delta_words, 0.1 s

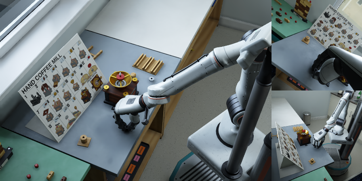R -48 1367 1011, -1 100 0, -93 -1 37, 10, tips 22 49 176, 34 78 178, 9 84 178, -14 57 87, -30 57 78. Base. Camera 1389, 0 74 67, 100 1 0

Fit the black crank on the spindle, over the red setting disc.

R right 0 close 10t501511496i499495498m499492497r500501496l500501497 B500500500
